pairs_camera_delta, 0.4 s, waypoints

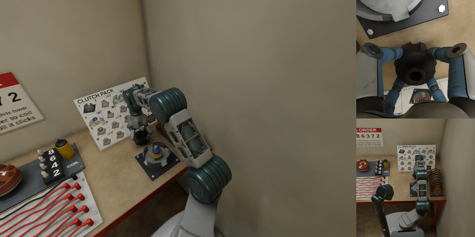R -211 95 897, 0 77 64, -93 -23 28, 67, tips 0 -43 157, 42 0 157, 0 43 157, -43 0 157. Base. Camera 1567, 0 -77 -64

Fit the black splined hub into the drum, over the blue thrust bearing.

position x=+70 y=-37 z=-143 rotation rx=-0.1 ry=+3.7 rz=+3.4 grip=-15 thumb thumb_x=+0 thumb_y=+21 thumb_z=-7 index index_x=-30 index_y=+0 index_z=-12 middle middle_x=+0 middle_y=-32 middle_z=-13 ring ring_x=+31 ring_y=+0 ring_z=-12 | base forward=+0 left=+0 turn_left=+0.0
